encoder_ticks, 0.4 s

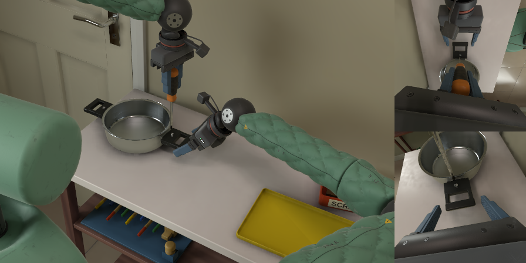R joints 87 32 -95 102 -75 44 -30, 754 101 50, -2 69 -73, 100 3 0, 94. L joints -49 146 50 105 120 -71 133, 752 154 219, 0 1 -100, -98 19 0, 28. Torso joints 545. Base. Camera -202 -455 972, 68 38 -62, 51 -86 4
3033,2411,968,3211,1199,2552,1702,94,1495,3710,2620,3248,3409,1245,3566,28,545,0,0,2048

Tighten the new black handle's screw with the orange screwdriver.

3035,2405,961,3208,1200,2545,1701,94,1489,3709,2615,3253,3401,1257,3571,0,546,0,0,2048
